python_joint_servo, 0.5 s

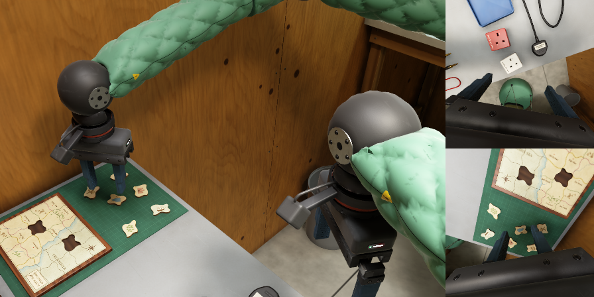R joints 106 27 -119 65 -68 77 -37, 998 -225 66, 0 0 -100, 93 -36 0, 46. L joints 96 40 -82 114 98 -98 75, 682 98 167, 0 0 -100, 0 -100 0, 110. Torso joints 507. Camera 893 420 634, -14 -77 -62, -98 18 1
right.servo_j([1.856, 0.469, -2.072, 1.140, -1.188, 1.346, -0.641])
right.gripper.move(0.046)
left.servo_j([1.669, 0.702, -1.436, 1.990, 1.712, -1.719, 1.304])
left.gripper.move(0.110)
torso.move(0.507)

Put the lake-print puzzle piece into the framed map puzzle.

right.servo_j([1.840, 0.499, -2.102, 1.178, -1.197, 1.300, -0.636])
left.servo_j([1.668, 0.703, -1.436, 1.990, 1.711, -1.719, 1.302])
